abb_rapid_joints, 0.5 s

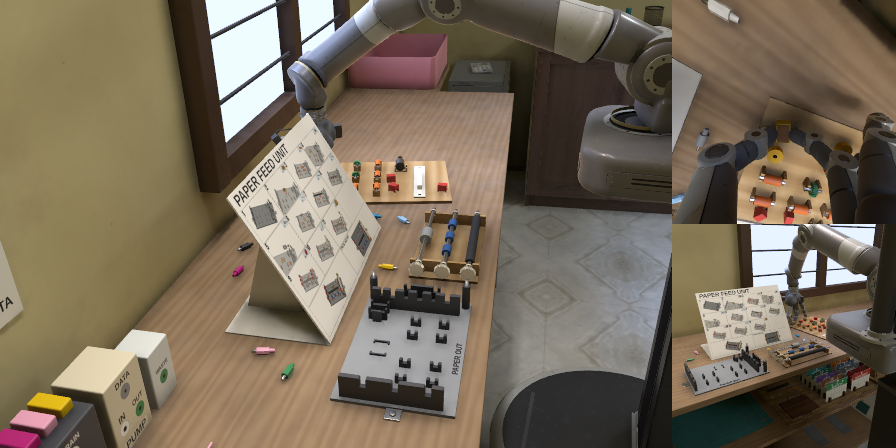R joints -12 64 -27 68 11 62 20, 757 -41 37, 3 -4 -100, 59 -81 5, 14, tips 0 -21 175, 30 112 168, 0 16 177, -30 111 168. Torso joints 783. Base. Camera 146 1275 686, 35 -81 -46, -93 -37 -6
MoveAbsJ [-12.3,63.6,-27.0,67.7,10.8,62.0,20.2], vmax, fine, tool0;
g_MoveTo 13.8;
Set_thumb [0.0,-20.9,175.2];
Set_index [30.3,111.5,167.9];
Set_middle [0.0,16.3,177.4];
Set_ring [-30.3,110.9,168.1];
Set_torso [782.5];
Set_base [0.0,0.0,0.0];

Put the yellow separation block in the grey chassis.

MoveAbsJ [-12.8,61.2,-27.6,68.2,9.4,64.4,19.8], vmax, fine, tool0;
g_MoveTo 0.0;
Set_thumb [0.0,-7.4,170.6];
Set_index [30.3,107.7,170.4];
Set_middle [0.0,-4.4,168.6];
Set_ring [-30.3,104.2,172.3];
Set_base [-0.1,0.0,0.0];
